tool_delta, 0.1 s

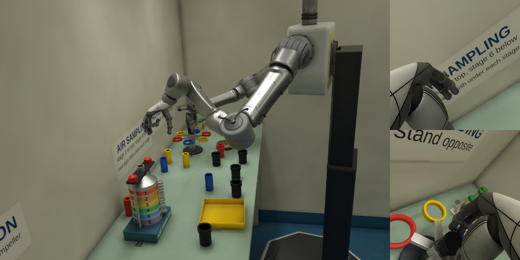R -71 632 1799, 0 100 1, -17 -1 98, 42, tips 14 21 134, 26 80 135, 7 80 135, -11 44 71. L -189 468 1337, 0 100 0, 98 0 -21, 72, tips 11 -7 134, 26 -95 135, 7 -95 135, -11 -43 71. Base. Camera 1589, -3 33 94, 100 8 0

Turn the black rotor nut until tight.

R499500500501501447500t500500500i500499500m500499500r500500500 L500500500500500500501t500500500i500500500m500500500r500499500 B500500500
